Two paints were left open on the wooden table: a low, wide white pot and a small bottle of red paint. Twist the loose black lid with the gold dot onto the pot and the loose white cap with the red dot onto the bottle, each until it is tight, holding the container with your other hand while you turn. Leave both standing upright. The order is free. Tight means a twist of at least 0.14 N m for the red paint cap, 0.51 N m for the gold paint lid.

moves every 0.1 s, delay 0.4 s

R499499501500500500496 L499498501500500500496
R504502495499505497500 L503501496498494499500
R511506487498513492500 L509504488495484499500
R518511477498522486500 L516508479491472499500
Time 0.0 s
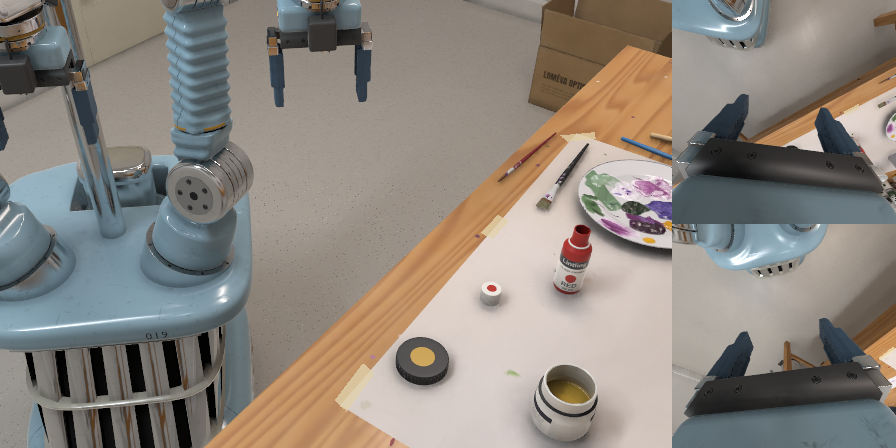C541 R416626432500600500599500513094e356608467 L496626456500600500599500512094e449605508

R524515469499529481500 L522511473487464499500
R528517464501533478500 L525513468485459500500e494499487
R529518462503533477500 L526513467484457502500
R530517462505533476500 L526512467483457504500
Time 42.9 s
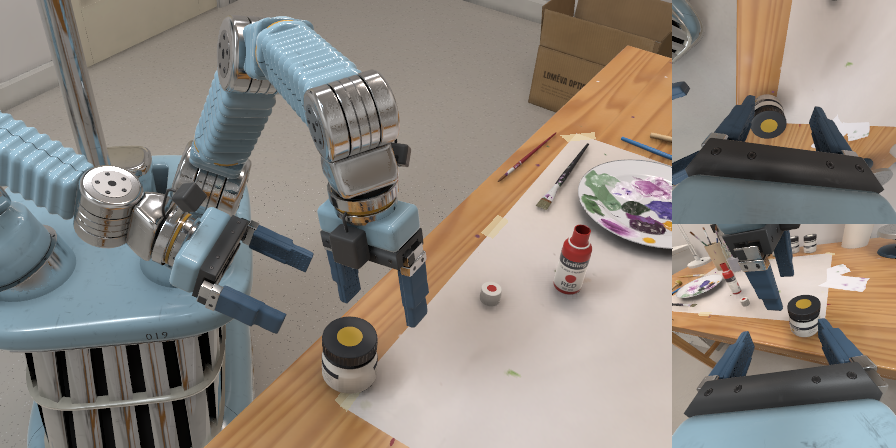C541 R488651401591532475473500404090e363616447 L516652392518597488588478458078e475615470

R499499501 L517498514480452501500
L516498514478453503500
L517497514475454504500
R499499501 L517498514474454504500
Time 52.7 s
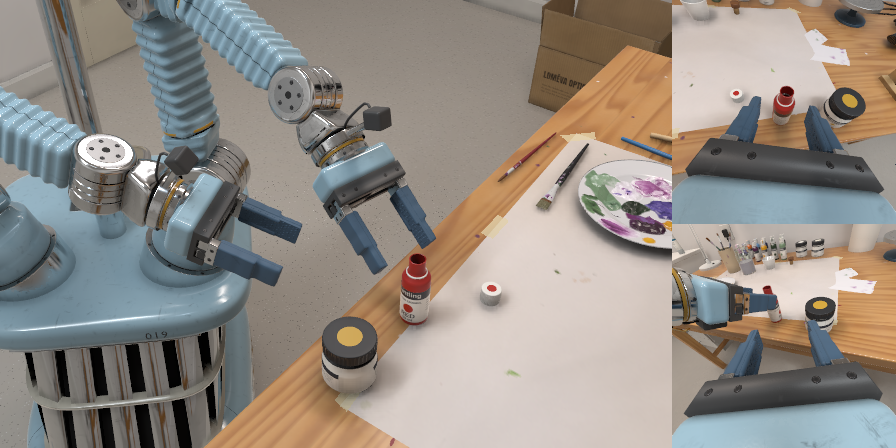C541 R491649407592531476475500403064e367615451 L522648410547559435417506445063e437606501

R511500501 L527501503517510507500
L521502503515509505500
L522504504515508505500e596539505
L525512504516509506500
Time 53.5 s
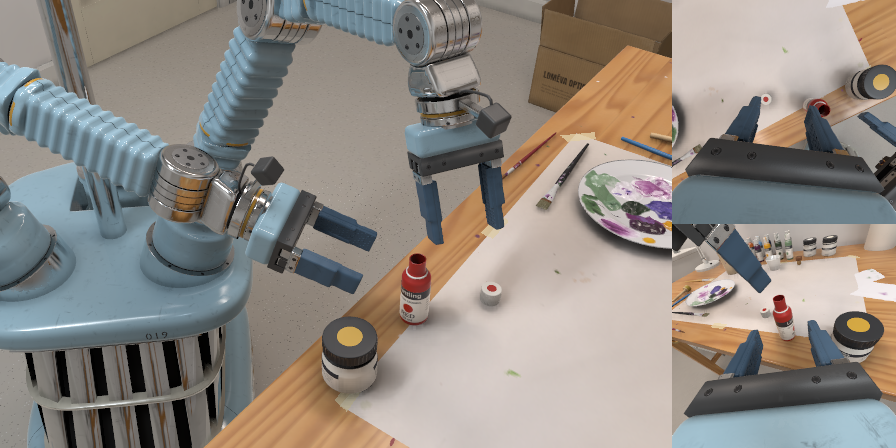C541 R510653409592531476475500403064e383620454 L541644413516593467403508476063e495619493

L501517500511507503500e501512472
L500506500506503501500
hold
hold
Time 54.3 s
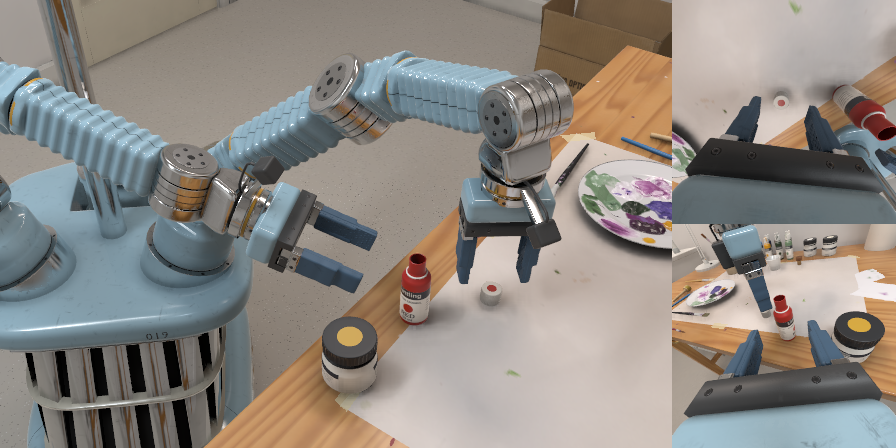C541 R510653409592531476475500403064e383620454 L548661412500600500400500496063e506634471

R525514493 L500519502
R525512494 L499516501
R523508495 L499511501
R517504496
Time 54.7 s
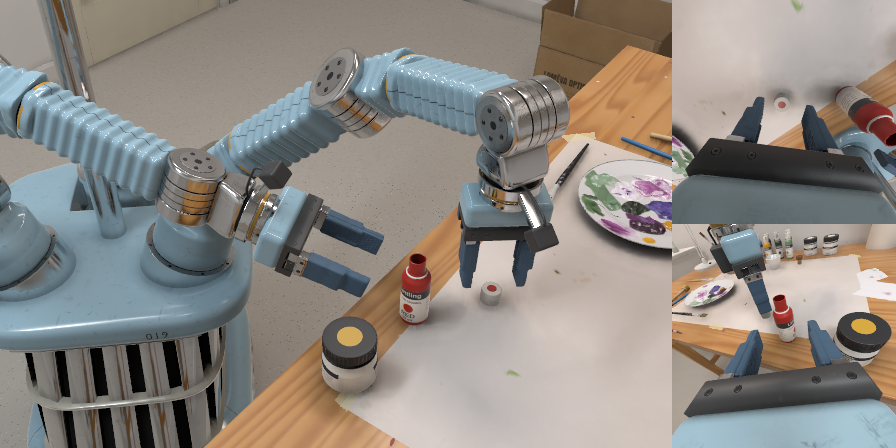C541 R515655408592531476475500403064e389624453 L549665413500600500400500496051e506632476

R512502497499500499500 L499500501
R506500499 L499498501
R501498500500500499500
hold
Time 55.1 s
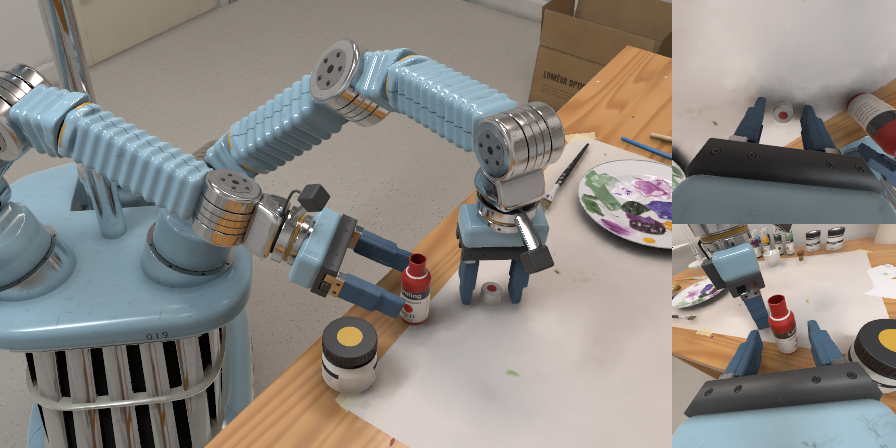C541 R524661406592531476475500403064e399631454 L549672413500600500400500496051e506632478

hold
hold
R499499500500500500460 L499498501500500500460
R499499501500500500460 L499498501500500500460
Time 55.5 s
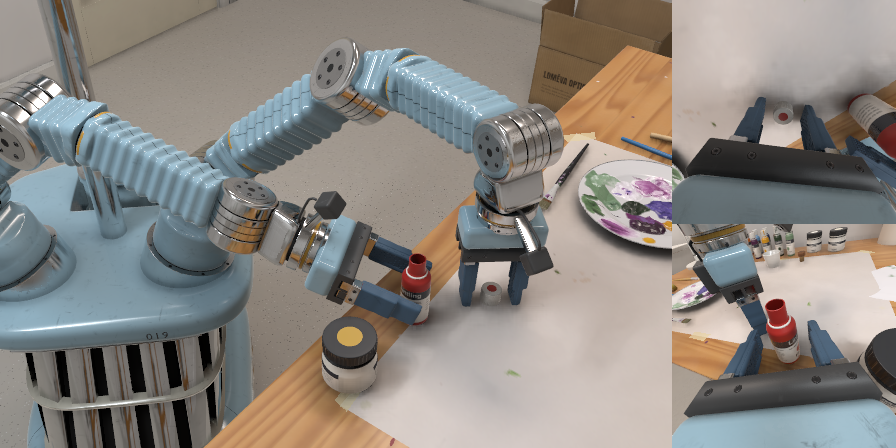C541 R527661405592531476475500403064e401633454 L549672413500600500400500496051e506632479

R499498501500500500460 L499498501500500500460
R499498501500500500460 L499498501500500500465
R499498501500500500467
R499498501
L498493501
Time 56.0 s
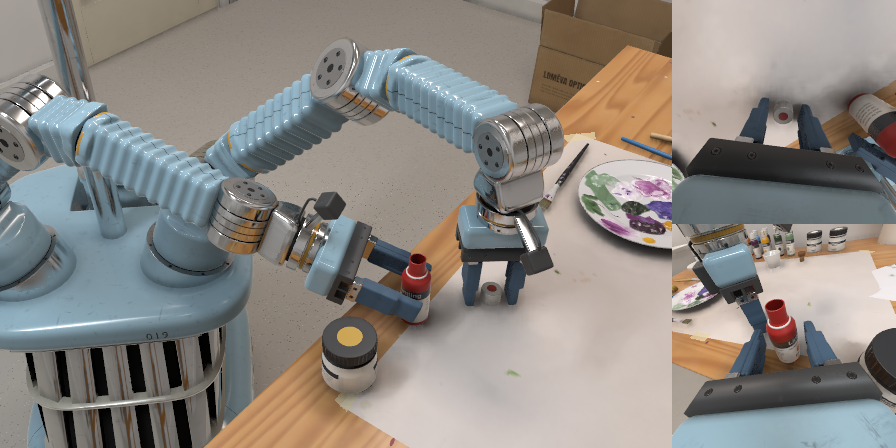C541 R527662405592531477475500403040e401633454 L549672413500600500400500496028e506632478

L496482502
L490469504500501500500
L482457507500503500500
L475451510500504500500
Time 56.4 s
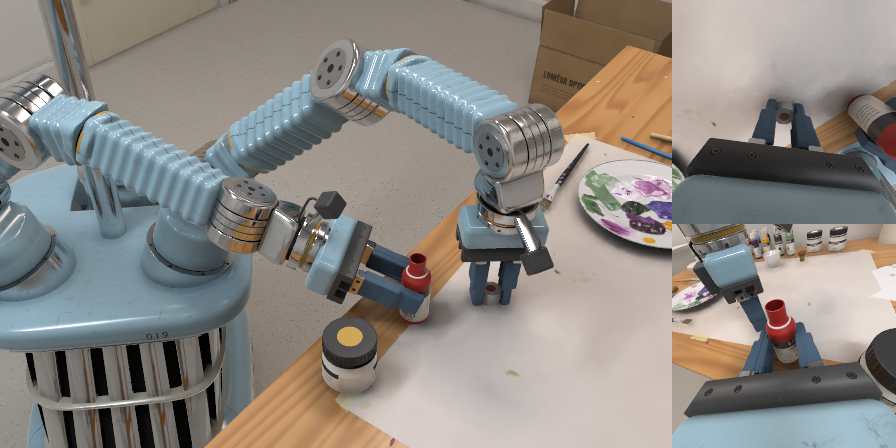C541 R527661405592531477475500403033e401633454 L549671413500600500400500496024e506632478

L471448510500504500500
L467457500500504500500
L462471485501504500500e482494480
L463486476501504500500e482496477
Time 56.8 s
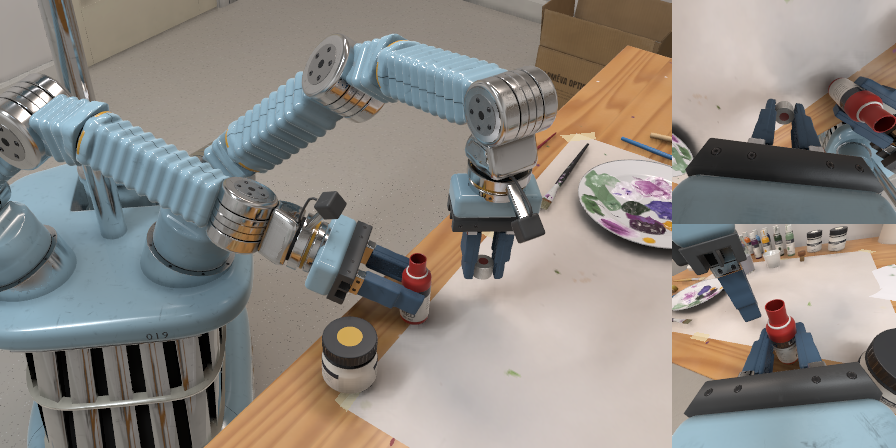C541 R527661405592531477475500403033e401633454 L543656415500600499400500499025e502628477

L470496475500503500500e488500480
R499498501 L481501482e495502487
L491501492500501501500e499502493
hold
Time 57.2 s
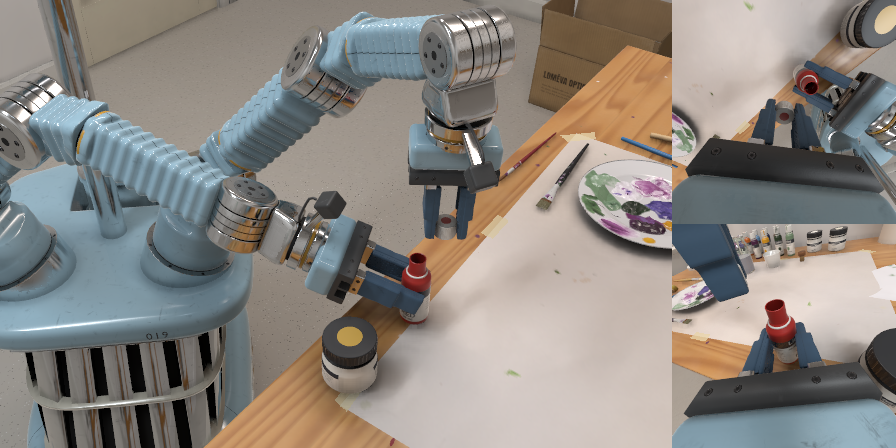C541 R527661405592531477475500403033e401633454 L529644411501600500400500505025e495625471

hold
hold
hold
L500499501
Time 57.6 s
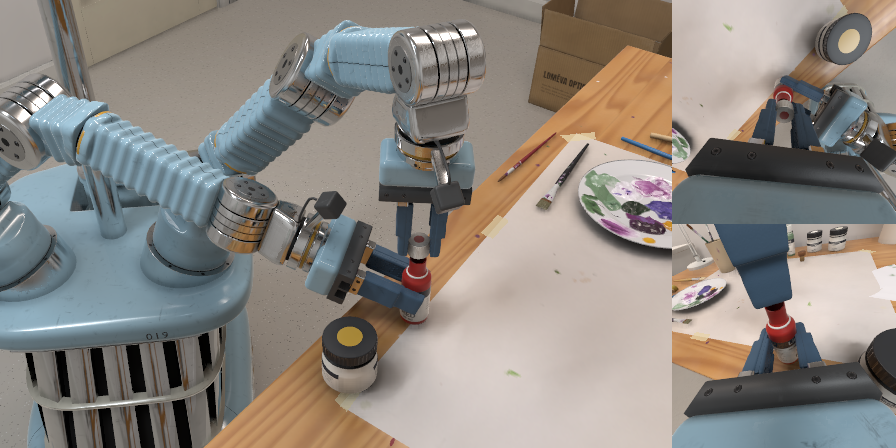C541 R527661405592531477475500403033e401633454 L524644406500600500400500507024e493625468

L500501502
L500502502
L499503502499500499500
L499504501
L499504502
L499504501
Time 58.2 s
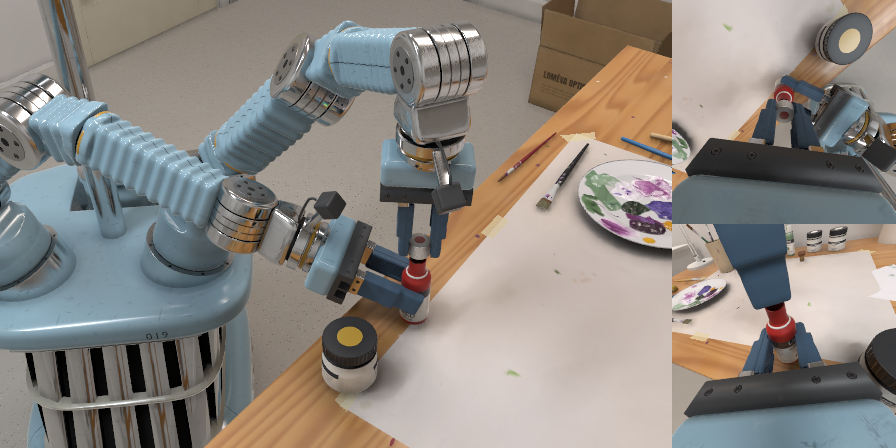C541 R527661405592531477475500403033e401633454 L525645406499600500400499507024e493625469

L499504501
L499498500
hold
hold
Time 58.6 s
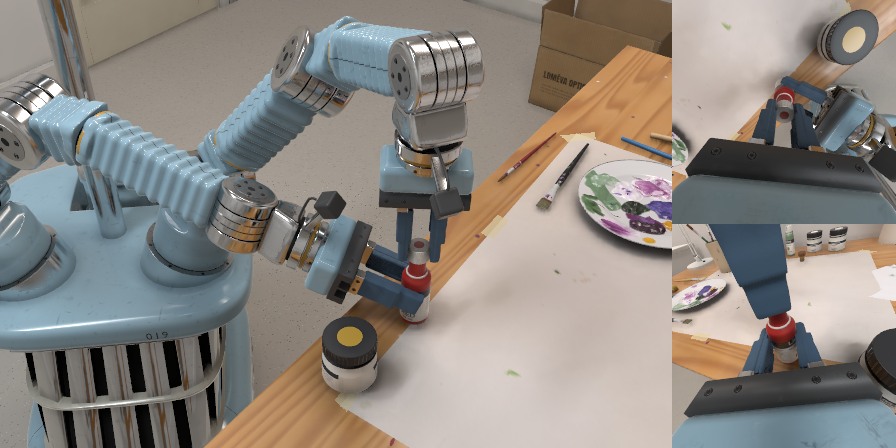C541 R527661405592531477475500403033e401633454 L524647406500600499400500507024e493623472

hold
hold
hold
hold
